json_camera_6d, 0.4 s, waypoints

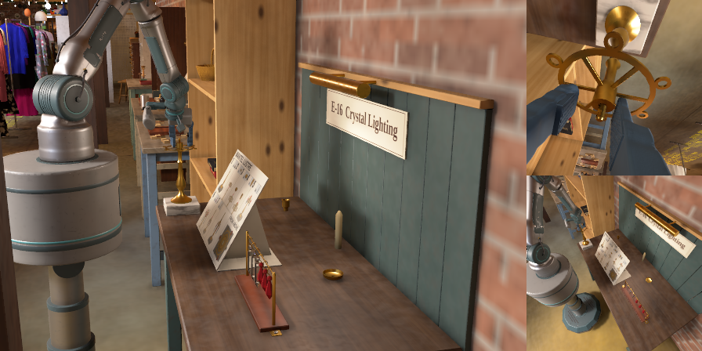R -322 -121 2238, -9 70 71, -99 2 -14, 42. Base. Camera 681, 0 -97 -24
{"arm": {"position": [-0.322, -0.121, 2.238], "rotation": [0.109, 0.716, -0.690, -0.990, 0.016, -0.140], "gripper": 0.042}, "base": [0.000, 0.000, 0.000]}

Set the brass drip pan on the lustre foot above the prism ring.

{"arm": {"position": [-0.304, -0.161, 2.202], "rotation": [0.107, 0.718, -0.687, -0.989, 0.009, -0.145], "gripper": 0.042}, "base": [0.000, 0.000, 0.000]}
